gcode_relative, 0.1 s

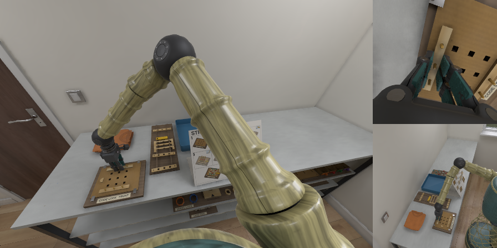R 648 234 883, 0 1 -100, -100 8 0, 17. Base. Camera 134 -23 1501, 77 -21 -60, -27 -96 0

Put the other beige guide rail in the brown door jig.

G91 G1 X0.3 Y-0.1 Z-0.1 A0.0 B0.0 C0.0 S27.5
